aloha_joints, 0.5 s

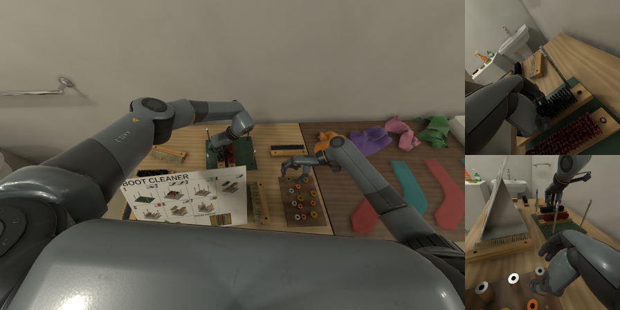R joints 4 46 -19 94 93 -77 -41, 403 -239 79, -46 26 -85, 49 87 0, 49, tips 17 14 124, 26 79 125, 6 79 125, -13 40 67. L joints 71 16 -97 47 -108 92 -28, 536 97 72, 0 1 -100, 17 -98 -1, 24, tips 16 -28 123, 25 -68 124, 6 -68 124, -14 -43 56. Torso joints 783. Base. Head 4 60. Camera 118 5 740, 50 3 -87, 7 -100 0
[1.237, 0.278, -1.688, 0.827, -1.885, 1.609, -0.496, 0.25, 0.016, -0.028, 0.123, 0.025, -0.068, 0.124, 0.006, -0.068, 0.124, -0.014, -0.043, 0.056, 0.070, 0.808, -0.324, 1.641, 1.624, -1.342, -0.723, 0.51, 0.017, 0.014, 0.124, 0.026, 0.079, 0.125, 0.006, 0.079, 0.125, -0.013, 0.040, 0.067, 0.783, 0.000, 0.000, 0.000, 0.070, 1.048]

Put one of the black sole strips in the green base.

[1.210, 0.244, -1.695, 0.765, -1.897, 1.572, -0.523, 0.09, 0.021, -0.063, 0.108, 0.024, -0.050, 0.118, 0.006, -0.050, 0.116, -0.013, -0.043, 0.056, 0.069, 0.808, -0.324, 1.642, 1.625, -1.342, -0.724, 0.52, 0.017, 0.014, 0.124, 0.026, 0.079, 0.125, 0.006, 0.079, 0.125, -0.013, 0.041, 0.066, 0.783, 0.000, 0.000, 0.000, 0.070, 1.048]
